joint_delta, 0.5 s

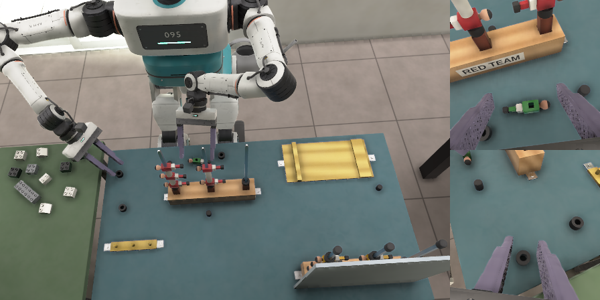R joints 99 80 -122 119 -76 36 -38, 421 -238 761, 29 55 -79, 89 -46 0, 37. L joints 99 12 -122 134 -139 83 128, 382 42 762, 61 -7 -79, -11 -99 0, 95. Torso joints 249. Base. Camera 943 182 1835, -47 -3 -88, 1 100 -4

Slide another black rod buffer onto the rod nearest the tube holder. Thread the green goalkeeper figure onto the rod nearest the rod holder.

R433460482455510426456463 L443484441459423484527460 T504 B500500500
